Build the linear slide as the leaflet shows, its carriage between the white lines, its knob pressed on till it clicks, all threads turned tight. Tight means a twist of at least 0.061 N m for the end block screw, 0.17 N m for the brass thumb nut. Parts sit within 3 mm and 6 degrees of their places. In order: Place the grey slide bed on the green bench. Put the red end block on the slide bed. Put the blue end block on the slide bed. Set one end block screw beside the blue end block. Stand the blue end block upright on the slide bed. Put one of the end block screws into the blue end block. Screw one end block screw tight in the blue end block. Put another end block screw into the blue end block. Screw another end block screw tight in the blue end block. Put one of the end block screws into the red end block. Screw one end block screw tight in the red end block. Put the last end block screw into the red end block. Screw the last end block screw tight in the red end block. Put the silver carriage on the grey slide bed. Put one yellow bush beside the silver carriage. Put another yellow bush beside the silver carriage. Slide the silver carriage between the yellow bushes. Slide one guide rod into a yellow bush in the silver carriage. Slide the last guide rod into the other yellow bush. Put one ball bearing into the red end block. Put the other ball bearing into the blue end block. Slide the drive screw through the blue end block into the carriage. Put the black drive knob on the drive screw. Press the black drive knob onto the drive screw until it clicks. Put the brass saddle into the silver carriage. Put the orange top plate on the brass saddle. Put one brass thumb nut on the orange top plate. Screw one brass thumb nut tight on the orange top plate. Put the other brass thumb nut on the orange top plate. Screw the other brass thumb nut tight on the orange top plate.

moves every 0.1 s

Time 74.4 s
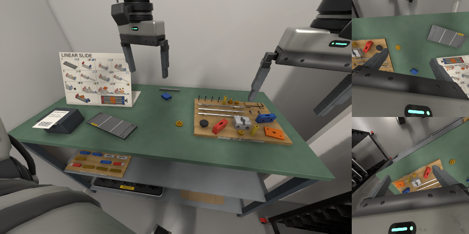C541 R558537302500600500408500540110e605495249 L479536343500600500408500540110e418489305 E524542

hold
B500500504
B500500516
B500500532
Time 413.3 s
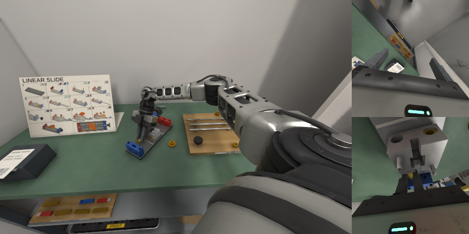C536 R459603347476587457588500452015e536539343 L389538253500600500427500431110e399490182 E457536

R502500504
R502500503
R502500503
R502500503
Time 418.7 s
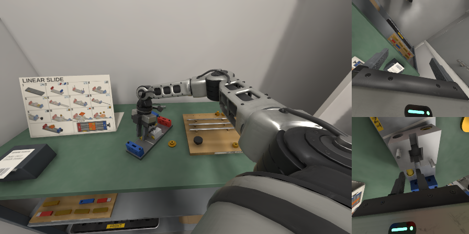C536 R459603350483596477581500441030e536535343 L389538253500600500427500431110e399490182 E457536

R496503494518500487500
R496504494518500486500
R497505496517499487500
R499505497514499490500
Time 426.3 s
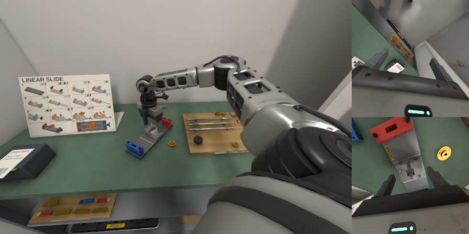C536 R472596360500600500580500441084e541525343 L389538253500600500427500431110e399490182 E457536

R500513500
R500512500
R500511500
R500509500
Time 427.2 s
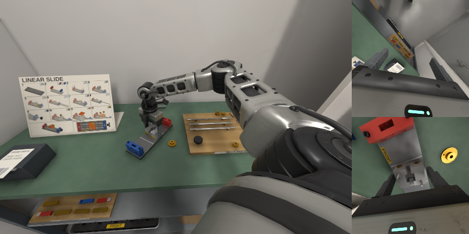C536 R472602360500600500580500441070e540528343 L389538253500600500427500431110e399490182 E457536

R500500500500500500460
R500500500500500500490
R500500500500500500490
R500500500500500500490
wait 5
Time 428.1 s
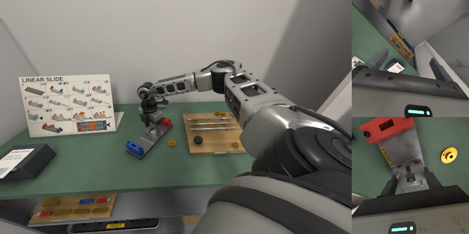C536 R472602360500600500580500441066e540528343 L389538253500600500427500431110e399490182 E457536

hold
hold
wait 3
R498500498500497500500
R496499495500493500500
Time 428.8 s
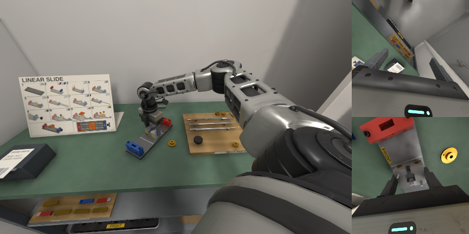C536 R472602360500600500581500442066e539528343 L389538253500600500427500431110e399490182 E457536

R494500494500492500500
R495500496500494500500
R498500498
R499500499500499500510
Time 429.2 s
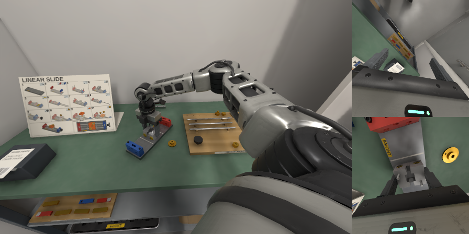C536 R470602358500600500586500449066e538528343 L389538253500600500427500431110e399490182 E457536

hold
hold
hold
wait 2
R500490500
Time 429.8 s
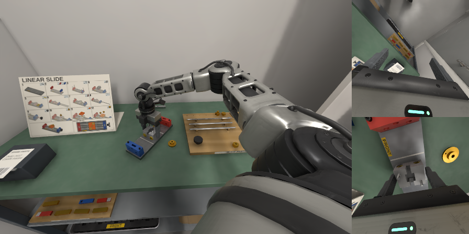C536 R470602358500600500586500449076e538528343 L389538253500600500427500431110e399490182 E457536

R500480500
R501475500
R502474500500497500500
R512473501500487500500
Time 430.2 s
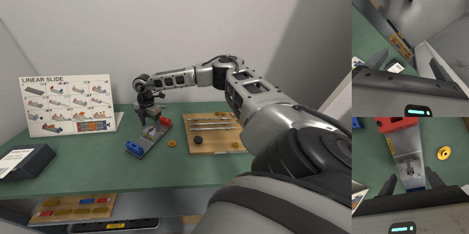C536 R471592358500600500587500451076e540524343 L389538253500600500427500431110e399490182 E457536

R524473503500476500460
R536481504500470500460
R544491504500468500460e541498494
R546497505500467500490
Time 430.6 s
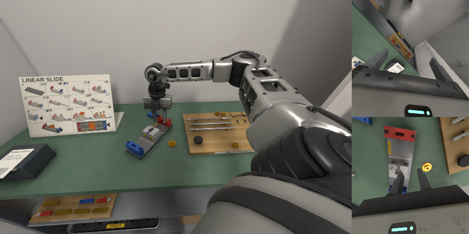C536 R485584360500600500600500491032e555523341 L389538253500600500427500431110e399490182 E457536

R546500505500467500500
R547503505500467499500
R547504505500467499500
R546505505500467500500
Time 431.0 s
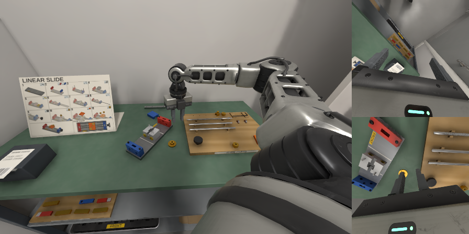C536 R503585362500600501594500534030e573527336 L389538253500600500427500431110e399490182 E457536

R546506505500468500500
R546507505500468499500
R546507505500467499500
R546508505500467500500
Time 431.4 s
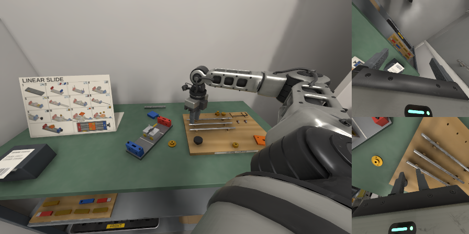C536 R526588364500600501562500578030e588532326 L389538253500600500427500431110e399490182 E457536

R546509505500467500500
R545509504500467499500
R544510504500467499500
R541512504500470500500e515510480
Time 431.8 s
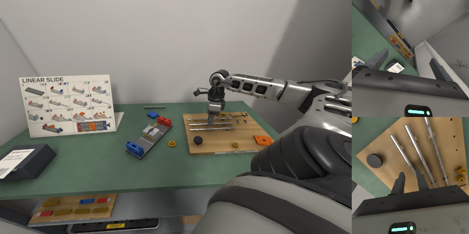C536 R546592366500600500518500598030e598536316 L389538253500600500427500431110e399490182 E457536

R534513504500474500500e511510484
R519509503500484500500
R506503501
hold
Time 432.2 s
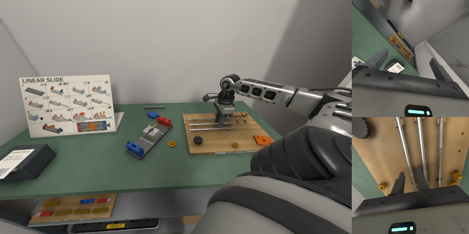C536 R555596367499600500493500600030e601539311 L389538253500600500427500431110e399490182 E457536

hold
R500511500500501499500
R500521501
R501521501
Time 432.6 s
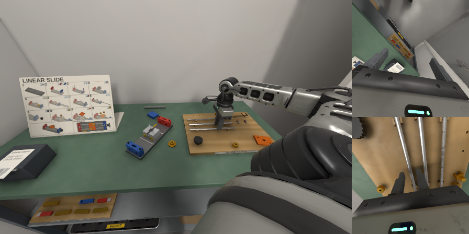C536 R555601367500600500494500600030e601538312 L389538253500600500427500431110e399491182 E457536

R500514500
R500507499
hold
hold
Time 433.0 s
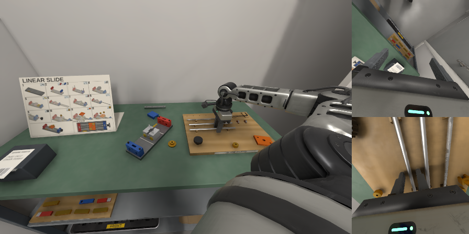C536 R555604367500600500494500600030e601538312 L389538253500600500427500431110e399490182 E457536

R500500500500500500470
hold
hold
hold
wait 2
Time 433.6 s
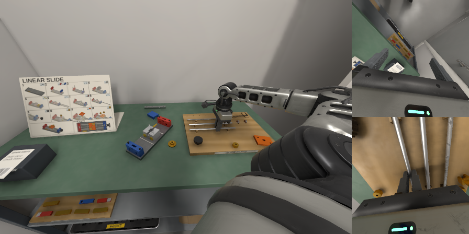C536 R555604367500600500494500600009e601538312 L389538253500600500427500431110e399490182 E457536

R498492499500501500500
R495484495500504500500
R483481483500511500500
R471484472500517500500
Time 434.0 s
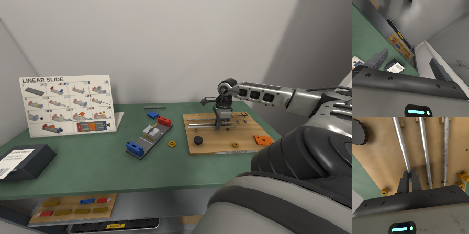C536 R552599364500600500502500600009e601538312 L389538253500600500427500431110e399490182 E457536

R464488466500521500500e498500503
R461490464500522500500e495501507
R460491465500522500500
R460493466499522501500
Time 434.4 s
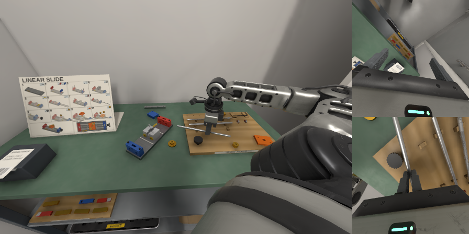C536 R535594349501600501533499594009e599537315 L389538253500600500427500431110e399490182 E457536

R460495466499522501500
R459495467500522501500
R458495467500522500500
R458495467499522500500
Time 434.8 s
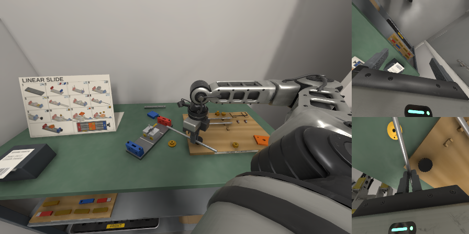C536 R518592334501600501562499578009e589533326 L389538253500600500427500431110e399490182 E457536

R457496469499522501500e457483529
R457497469500522501500e453482528
R456497470500522501500e448483525
R456498470500523501500e442485520
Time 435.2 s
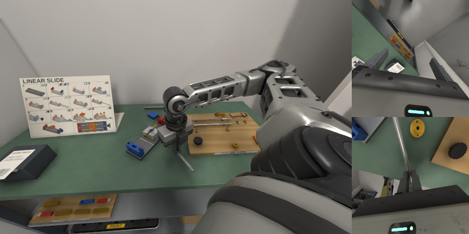C536 R499592320500600500584500554009e568527338 L389539253500600500427500431110e399491182 E457536

R456498471500523500500e438488515
R455498472500522500500e438489510
R454500473500522501500e439491504
R454501474500522501500e441495499
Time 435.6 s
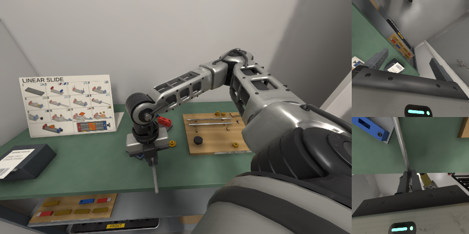C536 R479591308501600500597499523009e540521342 L389538253500600500427500431110e399490182 E457536

R454502474500522501500e442498494
R453502475500522501500e444498489
R453505477500522500500
R453507479500522500500
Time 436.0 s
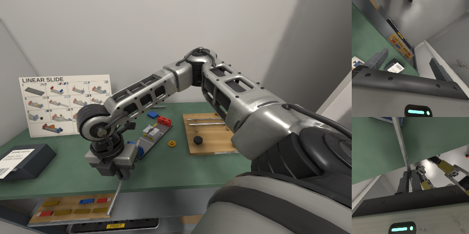C536 R459592297501600500599499490009e515520338 L389538253500600500427500431110e399490182 E457536

R452511482500522501500
R455517487500522501500
R468525500500520501500
R483529511501518501500
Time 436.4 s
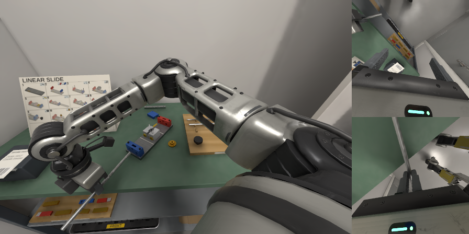C536 R441600291501600500591499459009e498526330 L389538253500600500427500431110e399490182 E457536

R495520511500511501500
hold
R500500502
hold
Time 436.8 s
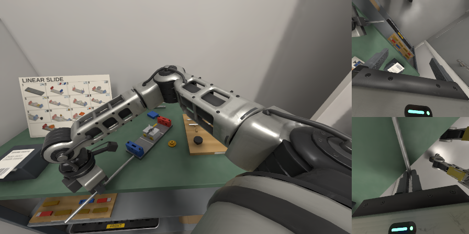C536 R439605294500600499587500450009e498529330 L389538253500600500427500431110e399490182 E457536

hold
R502499502501500499500
R503499504
R503499505
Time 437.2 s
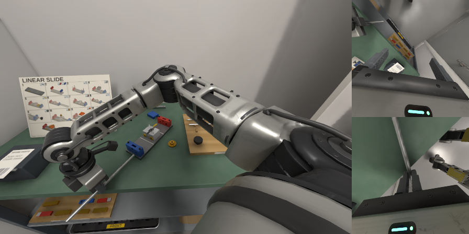C536 R439605295500600500586500450009e498529330 L389538253500600500427500431110e399490182 E457536

R503499505
R503500505
R502500505
R502500504
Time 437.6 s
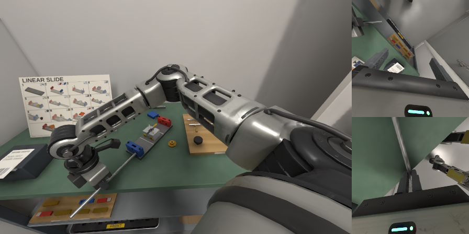C536 R441605297500600500587500450009e500529331 L389538253500600500427500431110e399490182 E457536

R502499504
R503499504
R502500504
R501500502
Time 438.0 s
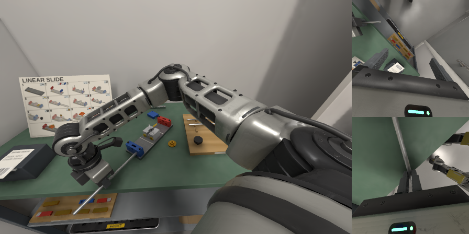C536 R442605298500600500587500450009e501528332 L389538253500600500427500431110e399490182 E457536

hold
hold
R506499509
R511499518
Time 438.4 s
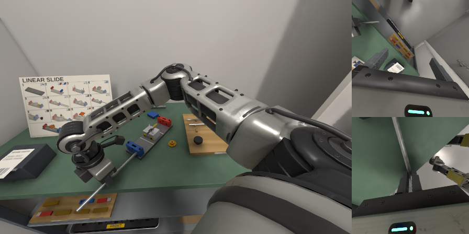C536 R443605301501600500587500450009e503528333 L389538253500600500427500431110e399490182 E457536

R513500522
R513500522
R513499521
R512499520
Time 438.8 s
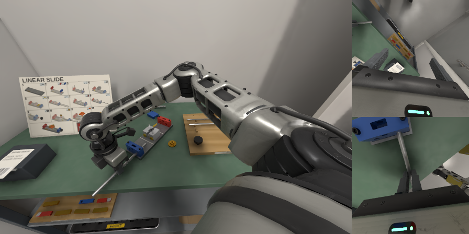C536 R449605311500600500587500450009e511528337 L389538253500600500427500431110e399490182 E457536

R510500518e513497505
R509500515e512495504
R506499511
R504499507
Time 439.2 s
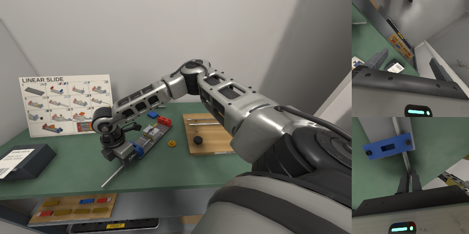C536 R452605317500600500587500450009e516527339 L389538253500600500427500431110e399490182 E457536

R503499505
R503500505
R503500506
R504500507
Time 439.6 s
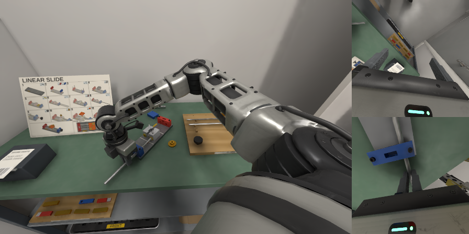C536 R454605319500600500587500450009e518527340 L389538253500600500427500431110e399490182 E457536

R506500510
R508499513
R508499514
R507500512
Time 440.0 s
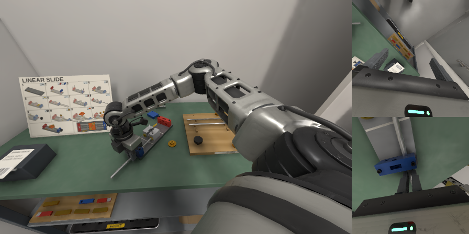C536 R457605324500600500587500450009e522527341 L389538253500600500427500431110e399490182 E457536

R504500506
hold
hold
R500500500500500500511
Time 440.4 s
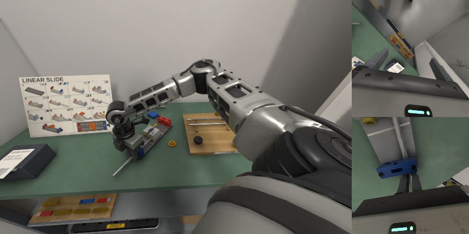C536 R457605325501600500587500450009e524527341 L389538253500600500427500431110e399490182 E457536

hold
hold
hold
R499500498
R493500489
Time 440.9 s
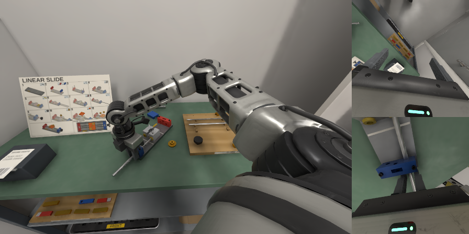C536 R457605325500600500586500450020e523527341 L389538253500600500427500431110e399490182 E457536

R487500478
R484501472
R482500470
R482500470500500501500
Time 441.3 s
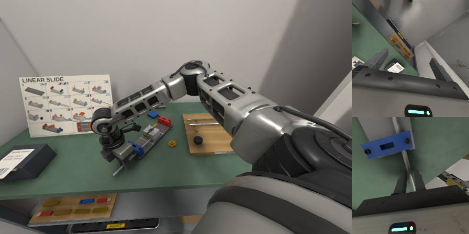C536 R452605316501600500587499450020e514528339 L389538253500600500427500431110e399490182 E457536

R482500470
R483501471
R485501474
R491500484
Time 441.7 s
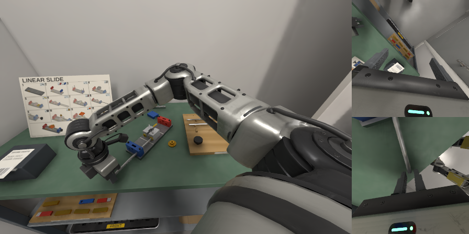C536 R443605302500600500587500450020e504529334 L389538253500600500427500431110e399490182 E457536

hold
hold
R500500501500500500487
R500500500
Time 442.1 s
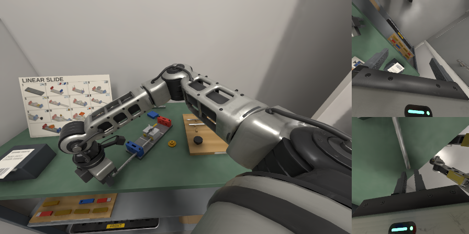C536 R443605300500600500586500450012e503529333 L389538253500600500427500431110e399490182 E457536

hold
hold
hold
R501500502
R502500505
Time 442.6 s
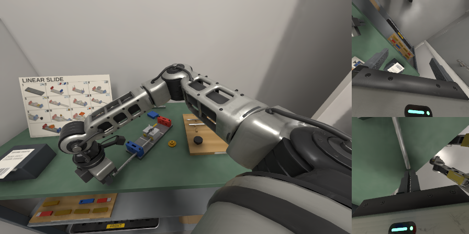C536 R443605300500600500586500450004e503529333 L389538253500600500427500431110e399490182 E457536

R503500506
R504500506
R507500511
R509500516e512497506
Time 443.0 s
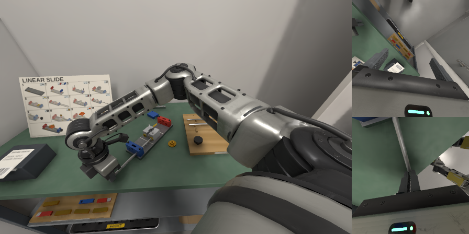C536 R445605304500600500586500450004e506529335 L389538253500600500427500431110e399490182 E457536

R511500519e515497507
R512500520e516498507
R513501521e518498507
R512500520
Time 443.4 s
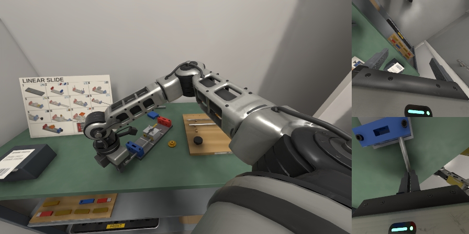C536 R450605313500600500586500450004e513527338 L389538253500600500427500431110e399491182 E457536

R509500516
R506499511
R504500507
R503500505
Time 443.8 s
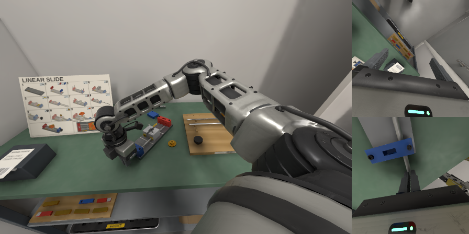C536 R453605318500600500586500450004e518527340 L389538253500600500427500431110e399490182 E457536

hold
hold
hold
R499493499
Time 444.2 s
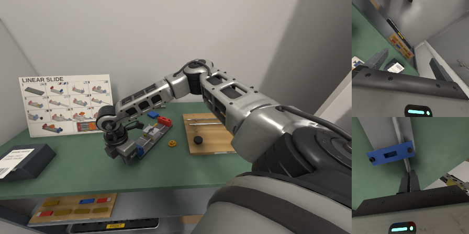C536 R453605319500600500586500450004e518527340 L389538253500600500427500431110e399490182 E457536

R499485499500500500517
R503475506
R509468516
R518471529
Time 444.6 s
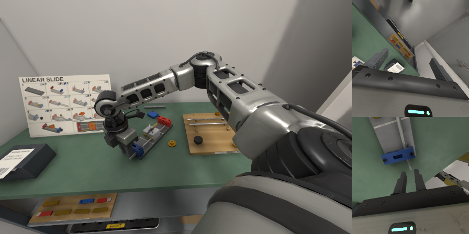C536 R456593323500600500587500450021e522522340 L389538253500600500427500431110e399490182 E457536

R524480540
R527488546
R527493547
R528497548
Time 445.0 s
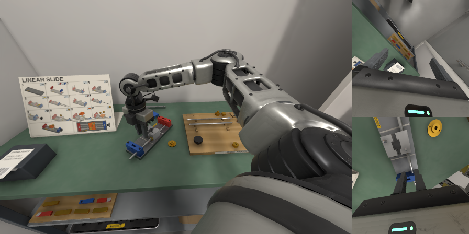C536 R467588343500600500587500450021e537522342 L389538253500600500427500431110e399490182 E457536

R528501548e526501500
R528507547
R526512545
R521523536
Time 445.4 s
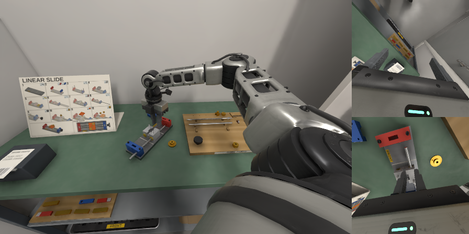C536 R479592363500600500586500450021e547524343 L389538253500600500427500431110e399490182 E457536

R515528525
R508519513
R502506504
hold
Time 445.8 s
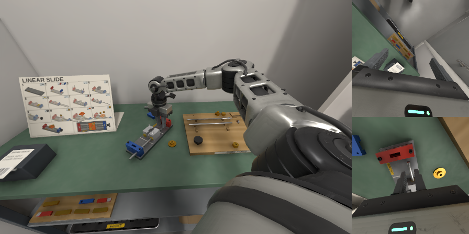C536 R482599368500600500586500450021e548528343 L389538253500600500427500431110e399490182 E457536

hold
hold
hold
R499506500
R499511499
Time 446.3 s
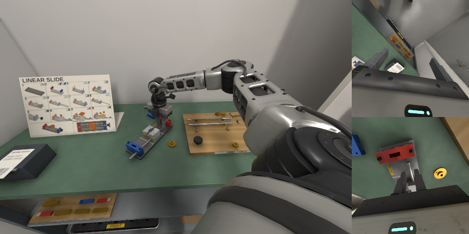C536 R482601368500600500586500450021e547528343 L389538253500600500427500431110e399490182 E457536

R500512499
R500510500
R500508500
R500507500
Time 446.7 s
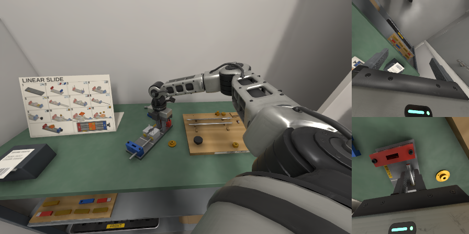C536 R482605368500600500586500450021e547530343 L389538253500600500427500431110e399490182 E457536

hold
hold
R500500500500500500479
hold
